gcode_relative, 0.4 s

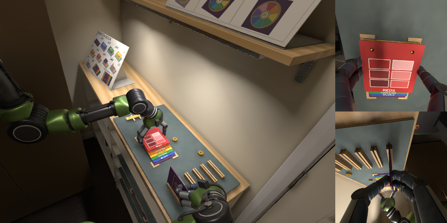R 509 -149 990, -3 67 -75, -100 -5 0, 1, tips 0 -9 146, 12 9 147, -12 9 147. L 542 154 923, 4 -3 -100, 100 4 4, 103, tips 0 61 145, 12 -60 146, -12 -60 146. Camera 263 -350 1527, 44 66 -61, 87 -48 11

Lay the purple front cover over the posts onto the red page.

T1 G91 G1 X0.0 Y0.0 Z0.0 A0.0 B0.0 C0.0 S0.2
T1 M100 (thumb) 0.0 19.6 -13.1
T1 M100 (index) 0.0 -15.7 -9.2
T1 M100 (middle) 0.0 -15.0 -9.2
T2 G91 G1 X-0.5 Y-0.6 Z-1.0 A0.0 B0.0 C0.0 S88.7
